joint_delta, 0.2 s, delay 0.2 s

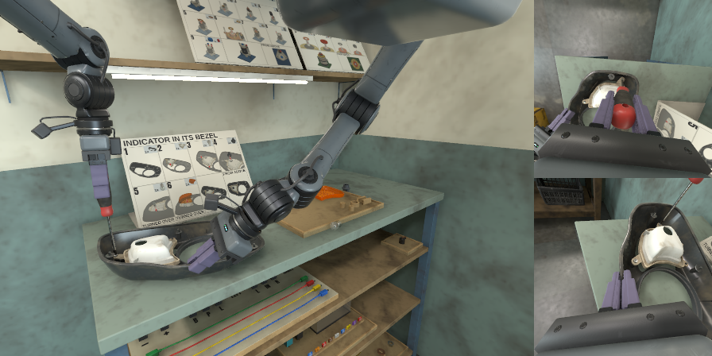R joints 39 5 -119 86 21 -42 -153, 278 197 896, 44 63 -65, 90 -22 38, 6. L joints 88 51 -112 98 -68 -7 40, 462 330 1039, 0 5 -100, 99 -11 -1, 32. Torso joints 620. Base. Camera -224 364 1217, 79 -55 -26, -58 -82 -2

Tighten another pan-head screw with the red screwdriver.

R498496496492505500497494 L508499477504525494297469 T503
